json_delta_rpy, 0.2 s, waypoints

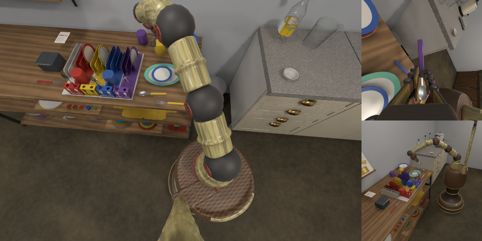R 660 -155 199, -46 -57 -68, -69 -24 68, 13. Base. Camera 33 165 834, 36 -18 -92, -44 -90 0

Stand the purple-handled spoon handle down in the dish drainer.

{"arm": {"position": {"x": -11.0, "y": 19.8, "z": 14.4}, "rotation": {"roll": -1.6, "pitch": 7.3, "yaw": 6.8}, "grip": 0.00}, "base": {"forward": 0.0, "left": -0.2, "turn_left": 0.0}}
